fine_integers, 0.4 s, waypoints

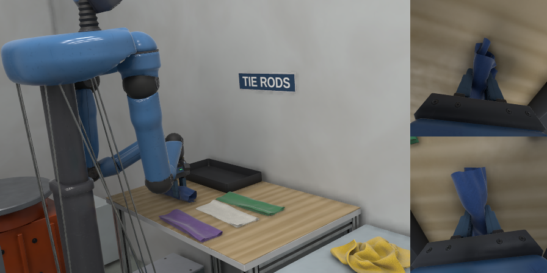R 361 63 886, 0 0 -100, -100 -7 0, 30. L 353 187 886, 0 0 -100, 100 6 0, 29. Base. Camera -689 -1557 1544, 59 78 -22, 78 -61 -9
36086,6293,88604,-22978,21404,9,2969,35280,18699,88574,-21473,-22903,61,2922,0,0,0

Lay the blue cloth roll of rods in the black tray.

36632,6367,88677,-22880,21503,7,2528,35984,18732,88667,-21537,-22940,6,2435,0,11,2
